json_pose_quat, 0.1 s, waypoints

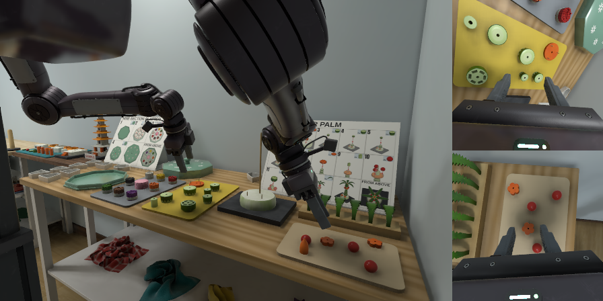R 304 -475 850, 2 -49 -87, -100 -5 0, 44. L 411 -50 919, 45 4 -89, 88 18 45, 61. Base. Camera -249 -471 1095, 91 38 -18, 39 -92 0
{"right": {"position": [0.304, -0.475, 0.850], "rotation": [0.177, 0.701, -0.666, 0.184], "gripper": 0.044}, "left": {"position": [0.411, -0.050, 0.919], "rotation": [0.165, 0.620, 0.750, 0.163], "gripper": 0.061}, "base": [0.000, 0.000, 0.000]}

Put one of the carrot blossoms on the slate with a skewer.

{"right": {"position": [0.302, -0.475, 0.848], "rotation": [0.175, 0.709, -0.657, 0.187]}, "left": {"position": [0.429, -0.048, 0.914], "rotation": [0.177, 0.768, 0.556, 0.264]}}
